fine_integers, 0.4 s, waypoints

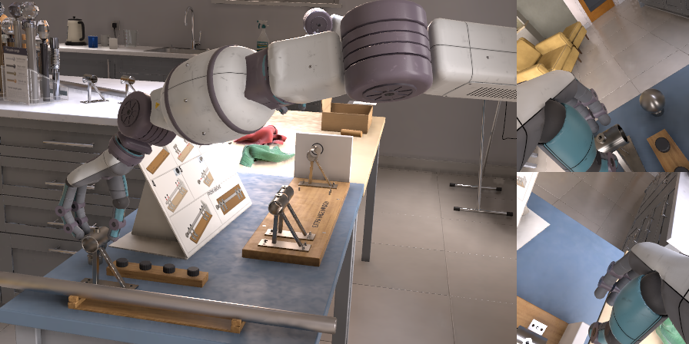R 773 -520 230, -25 2 -97, 97 2 -25, 36, tips 21 30 153, 34 86 155, 9 87 154. L 978 327 106, 0 0 -100, -100 0 0, 42, tips 21 -26 153, 33 -89 155, 9 -89 155. Base. Camera 423 1382 533, 22 -94 -26, -97 -24 3
77322,-52031,22958,-20661,-20942,2413,3614,2125,2993,15299,3384,8631,15472,903,8664,15431,97840,32706,10565,-22249,22175,8,4247,2117,-2639,15337,3342,-8925,15495,879,-8927,15482,0,0,0

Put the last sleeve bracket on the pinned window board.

77331,-52044,22956,-20659,-20941,2412,3582,2145,2997,15300,3382,8658,15470,897,8624,15432,97842,32709,9265,-22269,22131,15,3033,2117,-3239,15337,3342,-8325,15495,879,-8326,15482,6,-10,1
